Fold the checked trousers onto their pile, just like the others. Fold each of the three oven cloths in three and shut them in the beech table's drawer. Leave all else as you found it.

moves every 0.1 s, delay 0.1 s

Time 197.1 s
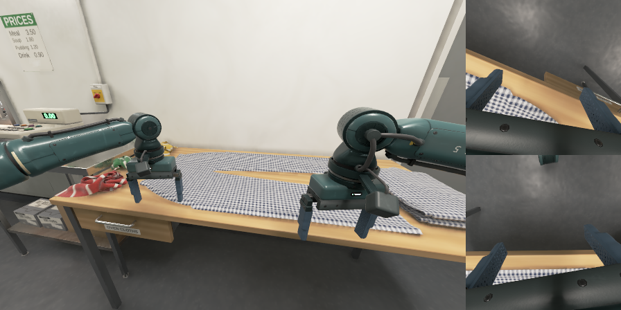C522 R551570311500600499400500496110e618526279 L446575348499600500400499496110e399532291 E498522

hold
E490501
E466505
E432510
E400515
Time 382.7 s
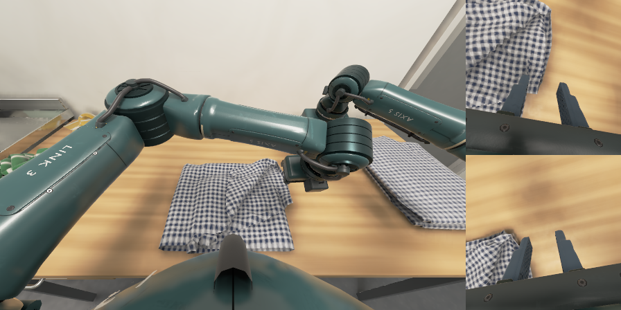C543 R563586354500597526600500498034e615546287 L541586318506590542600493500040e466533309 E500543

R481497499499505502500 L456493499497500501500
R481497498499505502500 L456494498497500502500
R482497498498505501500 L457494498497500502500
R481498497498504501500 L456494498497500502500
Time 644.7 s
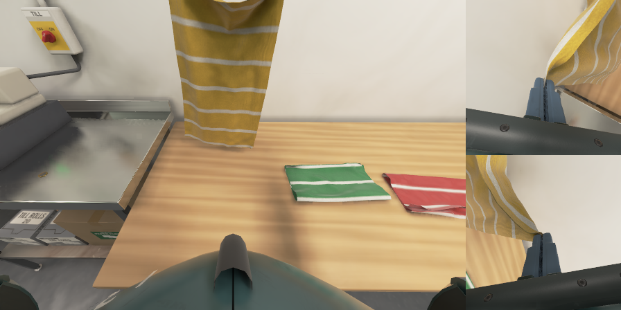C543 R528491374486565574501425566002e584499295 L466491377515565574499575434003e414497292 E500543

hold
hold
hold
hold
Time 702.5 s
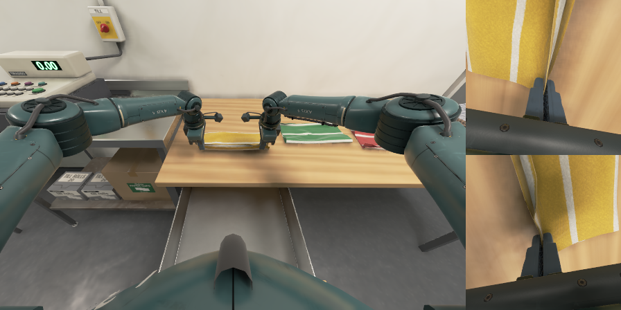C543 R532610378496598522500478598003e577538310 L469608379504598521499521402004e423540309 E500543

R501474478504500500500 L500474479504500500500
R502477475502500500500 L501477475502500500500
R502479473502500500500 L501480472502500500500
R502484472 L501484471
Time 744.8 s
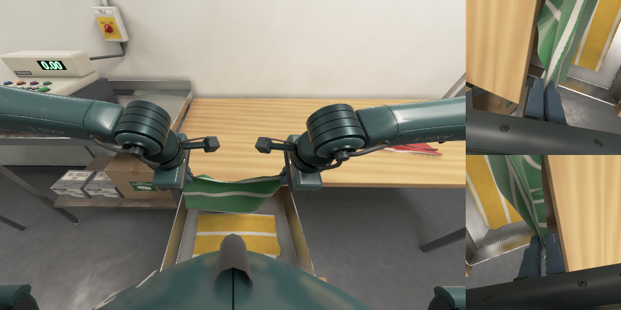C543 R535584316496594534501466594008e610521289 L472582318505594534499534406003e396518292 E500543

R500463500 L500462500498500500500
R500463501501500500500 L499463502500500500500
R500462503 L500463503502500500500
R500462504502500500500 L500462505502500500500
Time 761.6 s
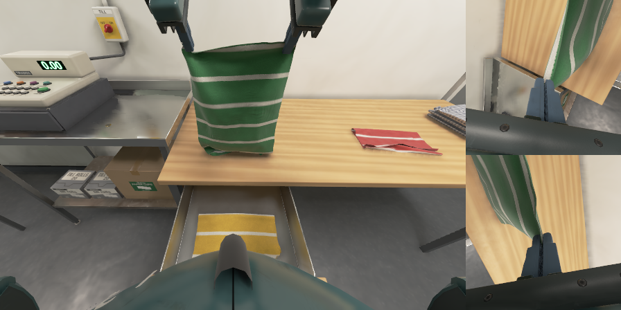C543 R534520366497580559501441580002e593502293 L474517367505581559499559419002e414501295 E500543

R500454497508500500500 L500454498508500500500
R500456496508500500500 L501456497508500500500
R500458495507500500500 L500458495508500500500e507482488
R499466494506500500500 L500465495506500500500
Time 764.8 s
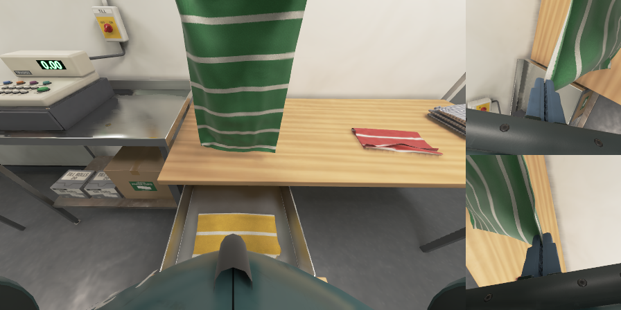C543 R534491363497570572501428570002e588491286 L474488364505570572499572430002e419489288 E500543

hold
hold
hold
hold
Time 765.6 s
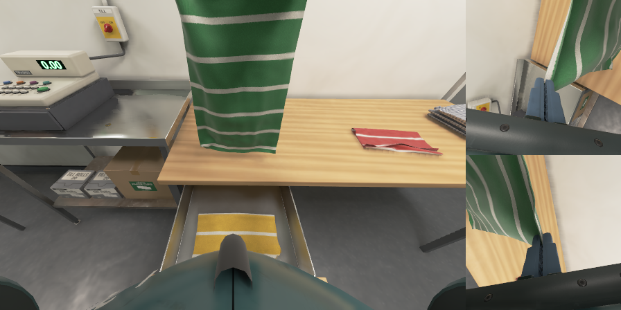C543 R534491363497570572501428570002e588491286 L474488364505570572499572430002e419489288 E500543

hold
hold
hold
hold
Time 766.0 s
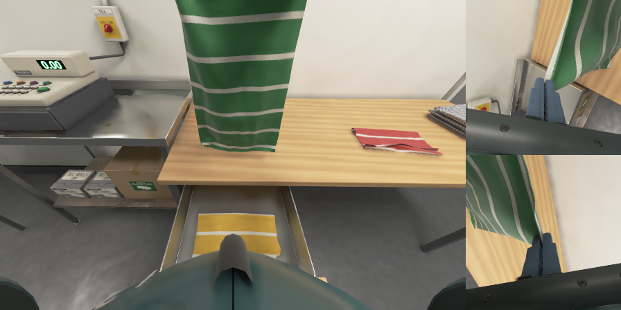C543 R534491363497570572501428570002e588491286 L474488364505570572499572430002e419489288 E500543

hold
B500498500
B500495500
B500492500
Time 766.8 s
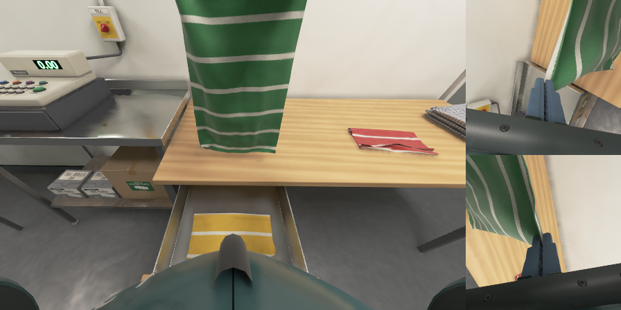C543 R534491363497570572501428570002e587491286 L474488364505570572499572430002e419489288 E500543

B499480500
B500477500
B500475500
B500473500
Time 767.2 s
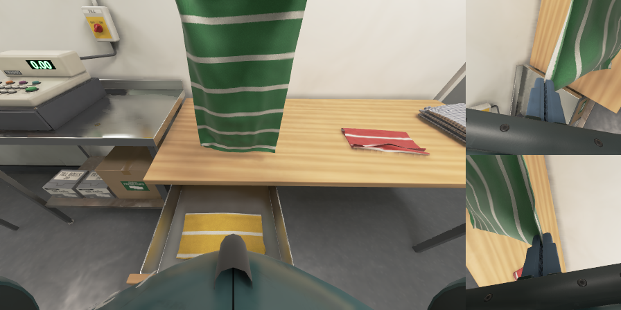C543 R534491363497570572501428570002e587491287 L474488364505570572499572430002e418489288 E500543

B499471500
B499469500
B499467500
B500466501
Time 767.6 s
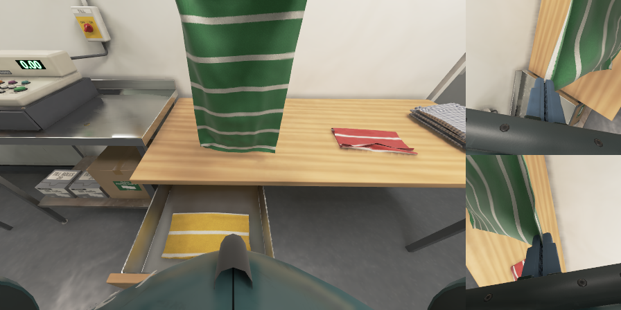C543 R534491363497570572501428570002e586491287 L474488364505570572499572430002e418489288 E500543

R500500500 B500465501
B500463500
B499462500
B499461500
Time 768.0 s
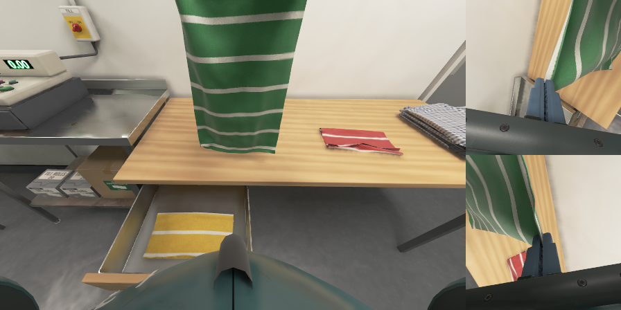C543 R534491363497570572501428570002e586491286 L474488364505570572499572430002e417489288 E500543

B499460500
B499460500
B499459500
B500459500
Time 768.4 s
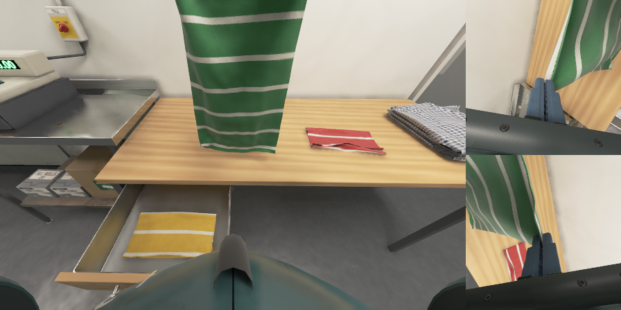C543 R534491363497570572501428570002e586491286 L474488364505570572499572430002e417489288 E500543

B500459500
B499461500
B499460500
B499461501
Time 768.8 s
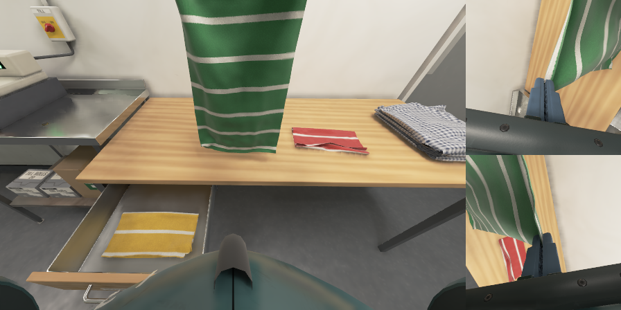C543 R534491363497570572501428570002e586491286 L474488364505570572499572430002e417489288 E500543

B500461501
B500462500
B499463500
B499465500
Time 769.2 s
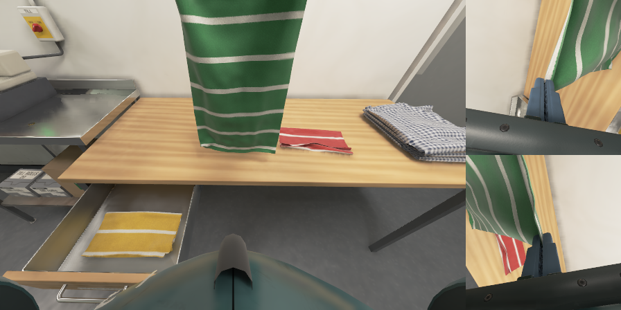C543 R534491363497570572501428570002e586491286 L474488364505570572499572430002e417489288 E500543

B499466500
B500467500
B500469500
B500471500
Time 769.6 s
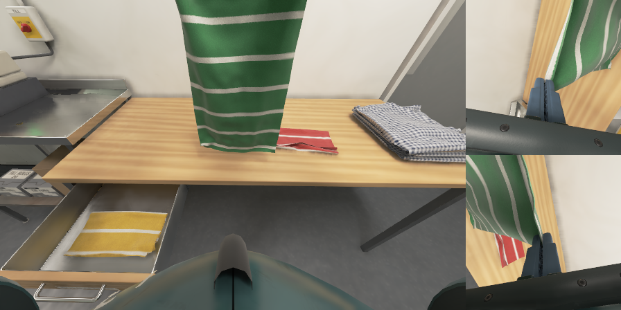C543 R534491363497570572501428570002e586491286 L474488364505570572499572430002e418489288 E500543

B499473500
B499475500
B500477500
B500480500
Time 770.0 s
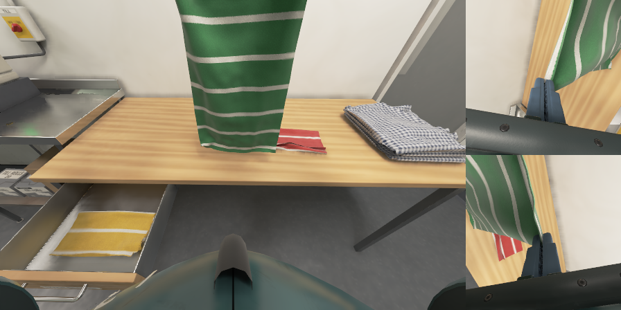C543 R534491363497570572501428570002e587491287 L474488364505570572499572430002e418489288 E500543

B500482500
B499485500
B500487500
B500489500
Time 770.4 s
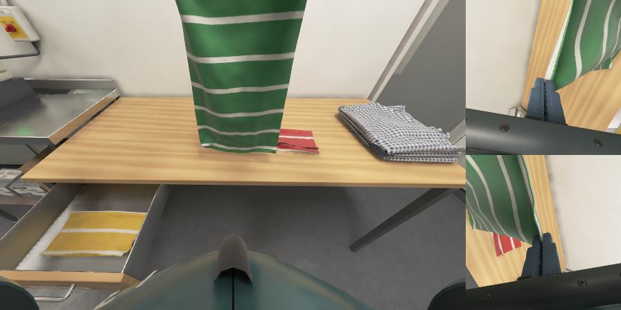C543 R534491363497570572501428570002e587491287 L474488364505570572499572430002e419489288 E500543

B500492500
B500495500
hold
B505500501
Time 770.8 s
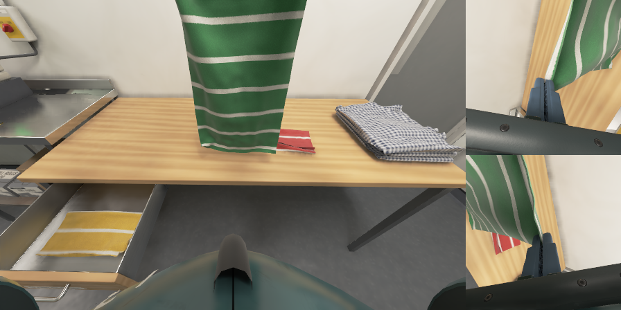C543 R534491363497570572501428570002e588491287 L474488364505570572499572430002e419489288 E500543

B514500502
B527500503
B539499504
B550499506
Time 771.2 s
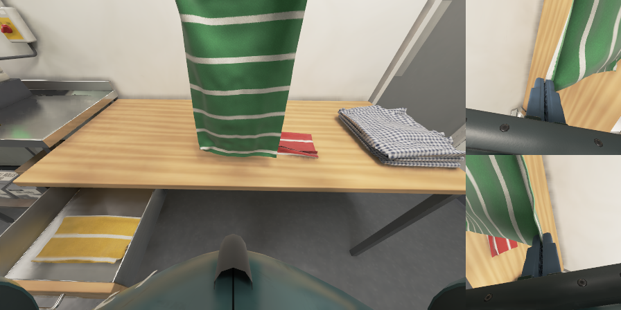C543 R534491363497569572501428570002e588491285 L474488364505569572499572431002e419489286 E500543

B557499507
B563500507
B565500507
B566500508
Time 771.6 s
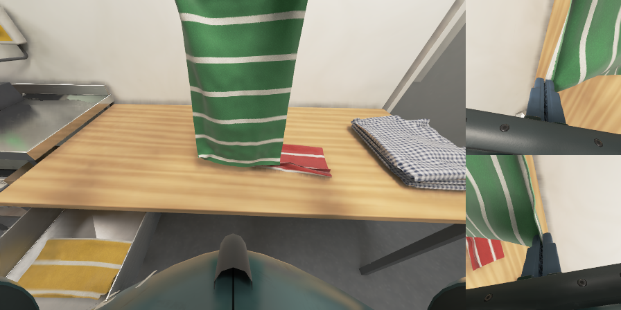C543 R534491363497570572501428570002e588491283 L474488364505570572499572430002e420489284 E500543

B563499508
B558499507
B551499506
B542500505
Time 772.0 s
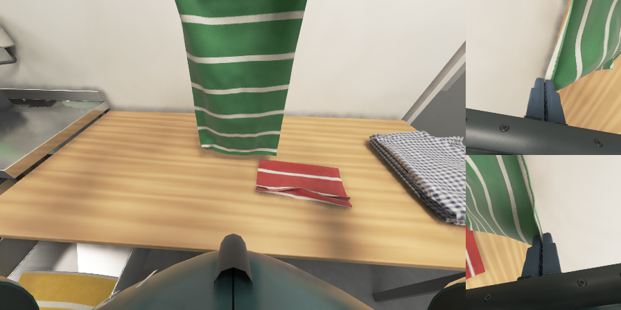C544 R534491363497570571501428570002e588491283 L474488364505570571499572430002e419489285 E500543

B532500503
B520500502
B508500501
hold
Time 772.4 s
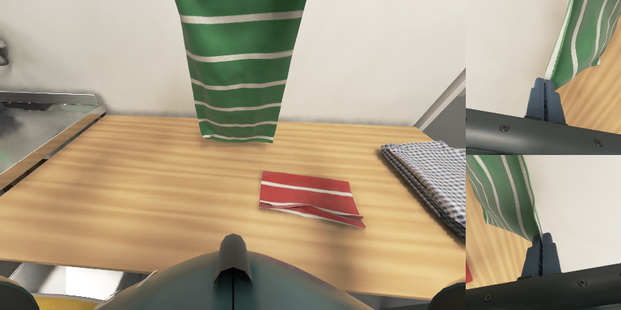C544 R534491363497570571501429570002e588491285 L474488364505570571499571430002e419489287 E500543

hold
hold
hold
hold
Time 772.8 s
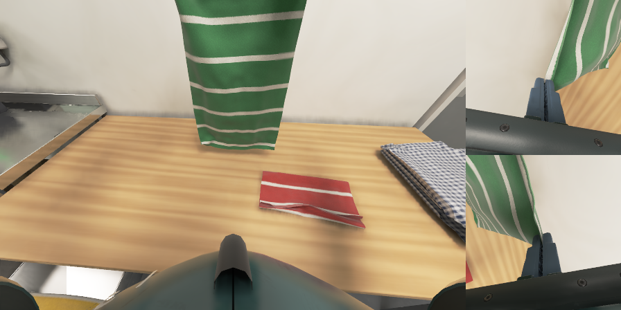C543 R534491363497570572501428570002e588491286 L474488364505570572499572430002e419489288 E500543

hold
hold
hold
hold
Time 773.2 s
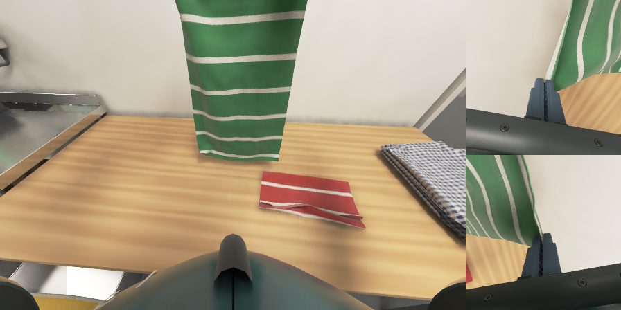C543 R534491363497570572501428570002e588491286 L474488364505570572499572430002e419489288 E500543

hold
hold
hold
hold
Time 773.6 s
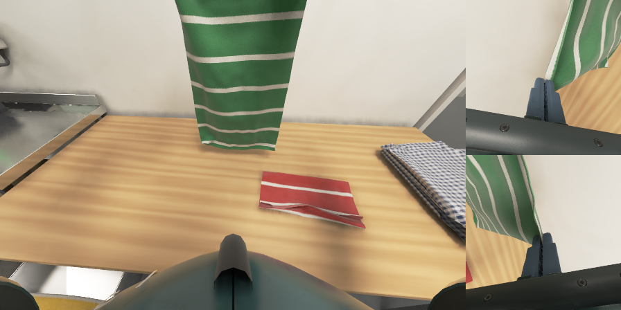C543 R534491363497570572501428570002e588491286 L474488364505570572499572430002e419489288 E500543

hold
hold
hold
hold
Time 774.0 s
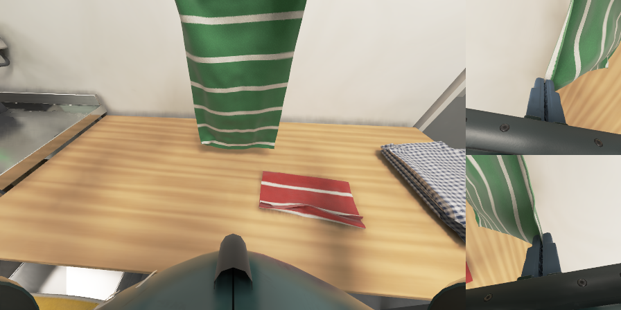C543 R534491363497570572501428570002e588491286 L474488364505570572499572430002e419489288 E500543

hold
hold
hold
hold
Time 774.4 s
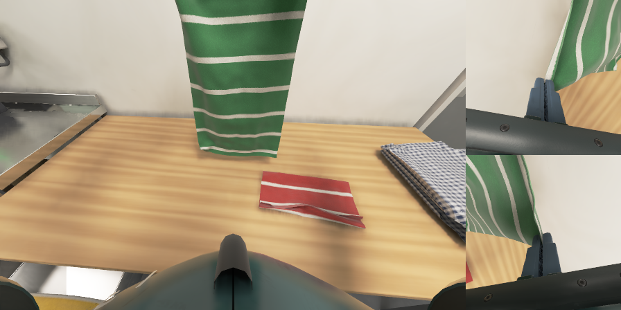C543 R534491363497570572501428570002e588491286 L474488364505570572499572430002e419489288 E500543

hold
hold
hold
hold
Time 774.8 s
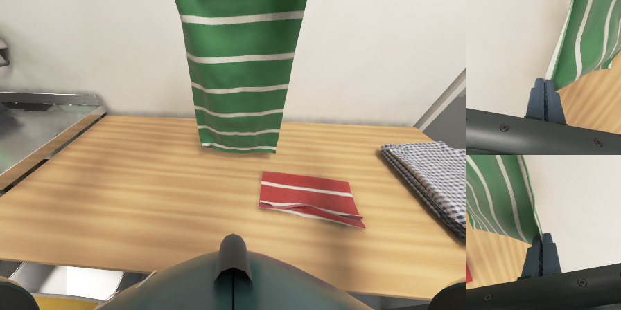C543 R534491363497570572501428570002e588491286 L474488364505570572499572430002e419489288 E500543

hold
hold
hold
hold
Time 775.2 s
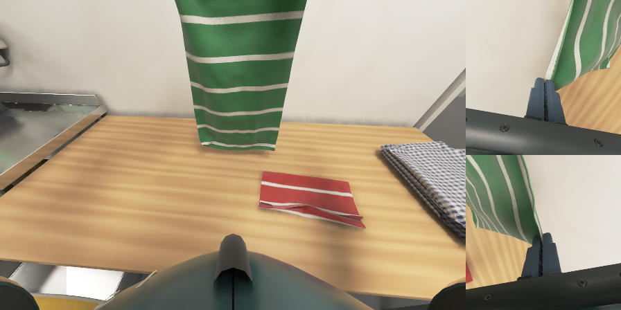C543 R534491363497570572501428570002e588491286 L474488364505570572499572430002e419489288 E500543

hold
hold
hold
hold
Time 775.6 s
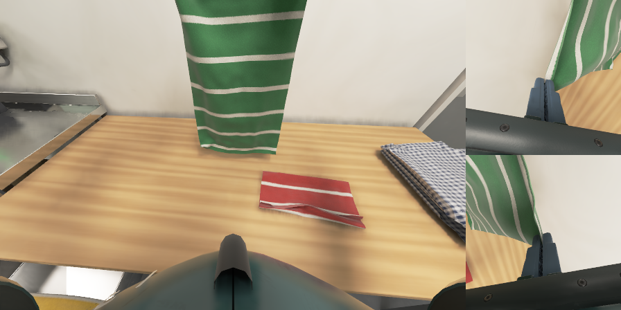C543 R534491363497570572501428570002e588491286 L474488364505570572499572430002e419489288 E500543

hold
hold
hold
hold
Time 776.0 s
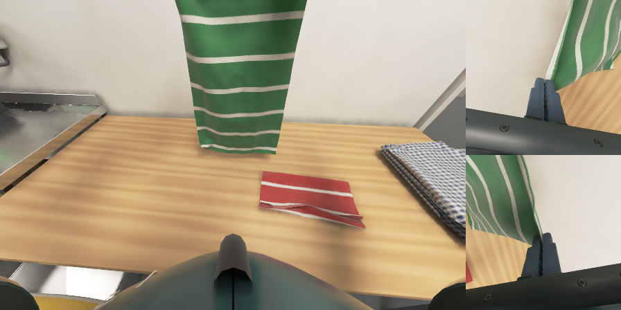C543 R534491363497570572501428570002e588491286 L474488364505570572499572430002e419489288 E500543

hold
hold
hold
hold
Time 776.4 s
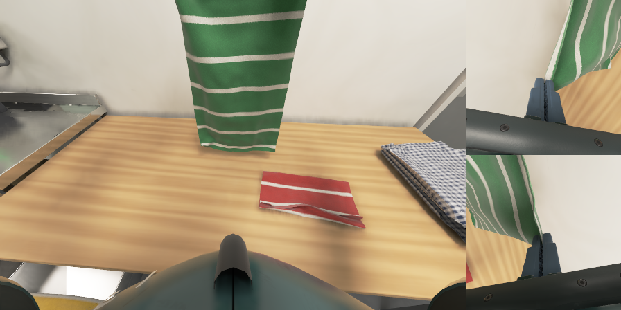C543 R534491363497570572501428570002e588491286 L474488364505570572499572430002e419489288 E500543

hold
hold
hold
hold
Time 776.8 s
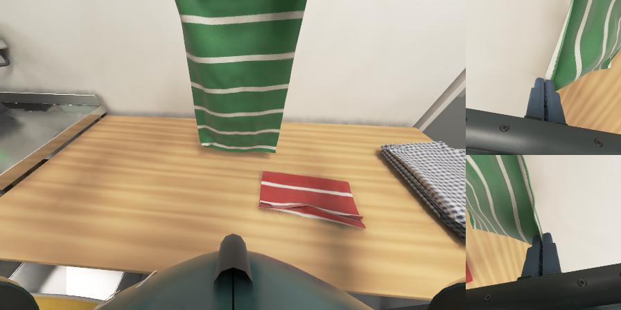C543 R534491363497570572501428570002e588491286 L474488364505570572499572430002e419489288 E500543

hold
hold
hold
hold
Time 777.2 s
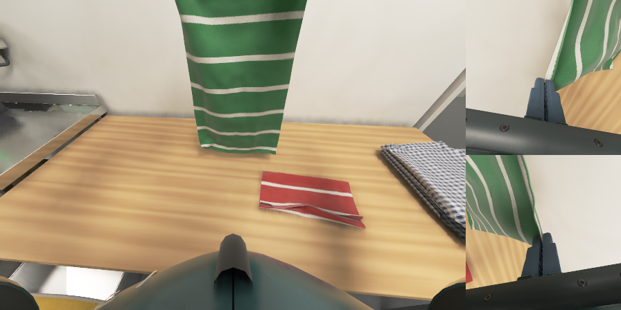C543 R534491363497570572501428570002e588491286 L474488364505570572499572430002e419489288 E500543

R492500503 L492500505
R483500506501501500500 L483500511501501500500
R473501509501502500500 L474501516501502500500
R468501510501503500500 L469501517501503500500
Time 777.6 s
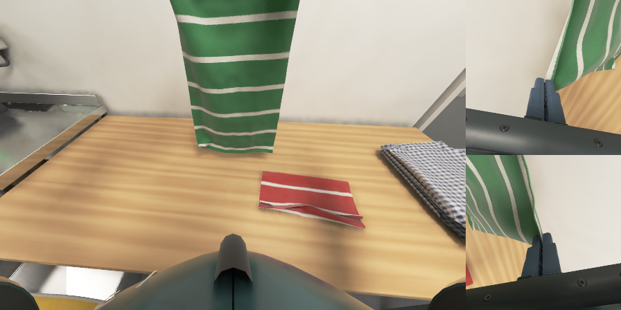C543 R529491365498569572501428569002e585490288 L470488367506569572498572431002e418490288 E500543

R469502510501503500500 L470501516501503500500
R471503509501502500500 L471502514501502500500
R473505507501502500500 L474505511501502500500
R475509505 L475508508
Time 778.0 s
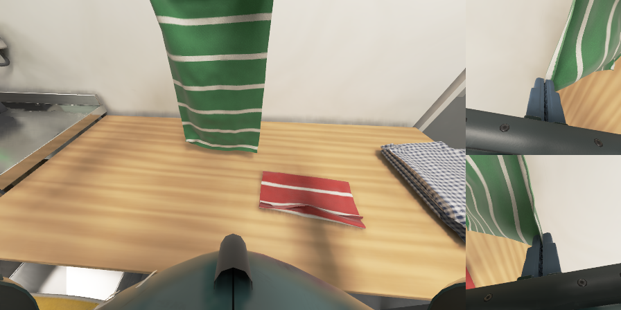C543 R516492369501569573504427569002e572489291 L457489373508569572496573431002e412494288 E500543

R477518504499501500500 L477517504499501500500
R481525501498500500500 L481525500498500500500
R488526490496500501500 L488527489496500500500
R495523477494500501500 L495524477493500501500
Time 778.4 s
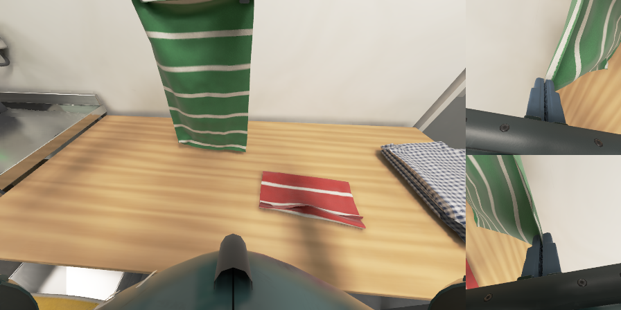C543 R507500369501570571505429570002e565490294 L448498374509570571495572430002e404499287 E500543

R499521469493500501500 L498520469492500501500
R500521468492500500500 L498521468492500501500
R498522470491500500500 L497522470491500501500
R497523471491500501500 L497522471491500500500
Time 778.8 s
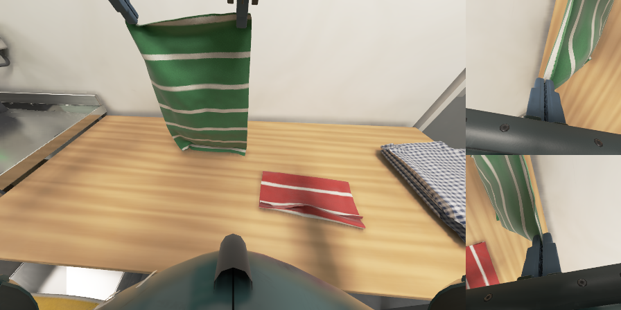C543 R506510357501577564506437577002e570491294 L447507362508577563494564423002e397503284 E500543

R498523471491500501500 L498522471491500500500e488504490
R499522472491500500500 L498522472491500501500
R498523473491500500500 L498523472491500501500
R498524474491500501500e507503501 L498525473491500501500
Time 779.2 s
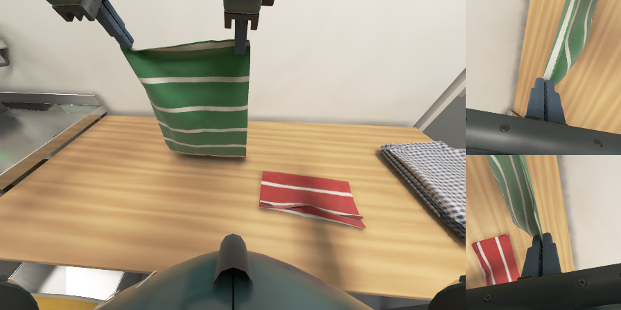C543 R505519345500585553506447584002e574493294 L446516350508585553494553416002e391505280 E500543

R498525474491500501500 L498525474492500501500
R499525473492500500500 L498525473491500501500
R498525474492500500500 L497525474491500500500
R498525474491500501500 L497525474491500500500
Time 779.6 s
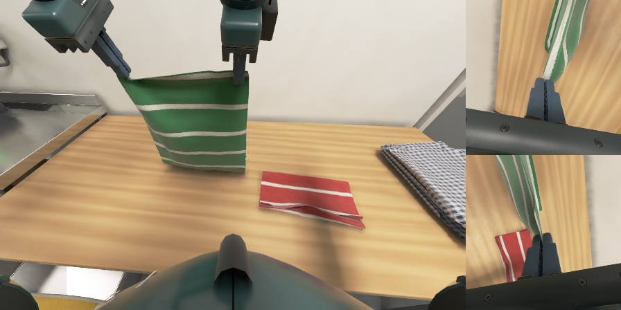C543 R504530333499590543506457590002e576495295 L445527338507591542493542410002e387509277 E500543

R498525474490500501500 L498524474491500501500
R498524474490500501500 L498524474491500501500
R498524474491499501500 L498524473490500501500
R498525474491499500500 L498525473490500501500
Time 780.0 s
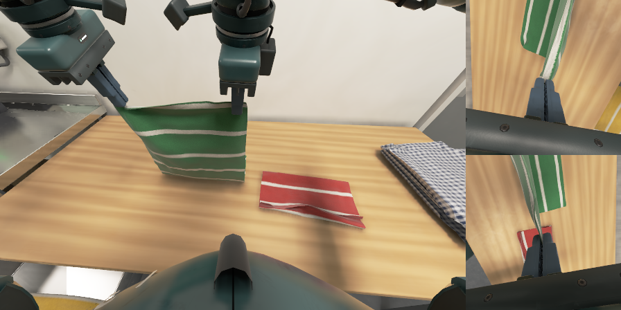C543 R504541322498595530507470595002e578498297 L444538327506595530493531405002e383513274 E500543

R498525474490500500500 L498525474490500501500e493506493
R498525474490500501500 L498524474490500501500
R498525474490500501500 L498524474490500500500
R499525474490500501500 L498525473490500501500
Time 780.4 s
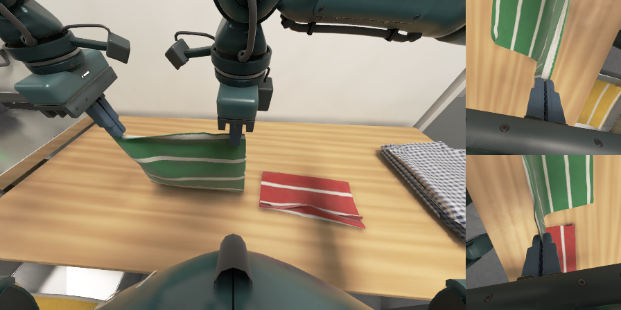C543 R503552311497598517507483598002e579503300 L444549316505599516493517402002e380516271 E500543

R498525474489500501500 L497525474489500501500
R498525474489500501500e499511505 L497524474489500501500
R498525475489500500500 L498524474489500501500
R498524476490500500500 L498523475490500501500
